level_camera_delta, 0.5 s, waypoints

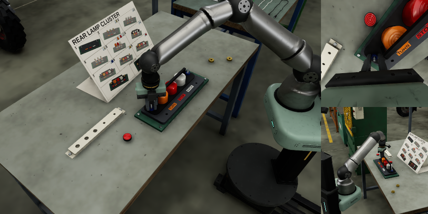R -33 760 723, 0 100 0, 99 0 15, 19. Base. Camera 810, 0 73 69, 100 -1 0

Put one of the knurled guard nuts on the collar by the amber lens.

R500492500500500500527 B500500500
